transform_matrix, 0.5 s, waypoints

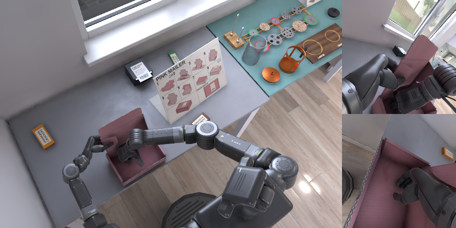R 484 165 23, -6 -32 -94, 29 90 -33, 21, tips 15 29 125, 21 64 125, 3 66 126, -12 65 122, -28 67 109. L 568 224 161, -21 -92 -33, -97 24 -6, 8, tips 19 -33 124, 20 -59 127, 4 -54 124, -13 -50 122, -27 -52 109. Base. Camera 42 315 1428, 34 -29 -89, -56 -83 5
right matrix: -0.956 0.288 -0.064 0.484 0.293 0.901 -0.321 0.165 -0.035 -0.325 -0.945 0.023; gripper: 0.021; thumb: 0.015 0.029 0.125; index: 0.021 0.064 0.125; middle: 0.003 0.066 0.126; ring: -0.012 0.065 0.122; little: -0.028 0.067 0.109
left matrix: -0.135 -0.969 -0.208 0.568 -0.309 0.241 -0.920 0.224 0.941 -0.060 -0.332 0.161; gripper: 0.008; thumb: 0.019 -0.033 0.124; index: 0.020 -0.059 0.127; middle: 0.004 -0.054 0.124; ring: -0.013 -0.050 0.122; little: -0.027 -0.052 0.109
base: 0.000 0.000 0.000

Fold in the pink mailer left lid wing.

right matrix: -0.955 0.290 -0.067 0.483 0.295 0.897 -0.328 0.163 -0.035 -0.333 -0.942 0.020; index: 0.020 0.065 0.125; middle: 0.004 0.065 0.126
left matrix: -0.121 -0.970 -0.209 0.562 -0.339 0.238 -0.910 0.241 0.933 -0.039 -0.358 0.165; gripper: 0.028; thumb: 0.015 -0.024 0.124; index: 0.021 -0.068 0.125; middle: 0.004 -0.067 0.125; ring: -0.013 -0.067 0.121; little: -0.027 -0.068 0.109
